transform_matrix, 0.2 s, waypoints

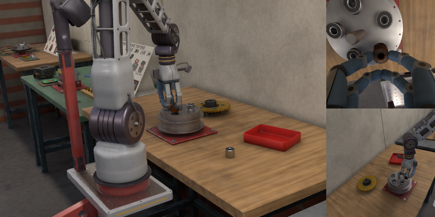R 592 180 969, 0 0 -100, -17 -99 0, 22, tips 18 -18 146, 18 20 146, -18 5 141, -18 -4 141. Camera -155 -1087 1398, 47 83 -29, 86 -51 -6
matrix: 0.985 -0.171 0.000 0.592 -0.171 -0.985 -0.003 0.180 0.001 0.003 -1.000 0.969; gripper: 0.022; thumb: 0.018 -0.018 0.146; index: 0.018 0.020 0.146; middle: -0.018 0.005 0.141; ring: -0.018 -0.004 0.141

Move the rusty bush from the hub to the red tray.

matrix: 0.986 -0.167 0.002 0.594 -0.167 -0.986 -0.004 0.178 0.003 0.004 -1.000 0.971; gripper: 0.007; thumb: 0.018 0.015 0.128; index: 0.016 -0.025 0.117; middle: -0.018 -0.023 0.122; ring: -0.018 0.023 0.122
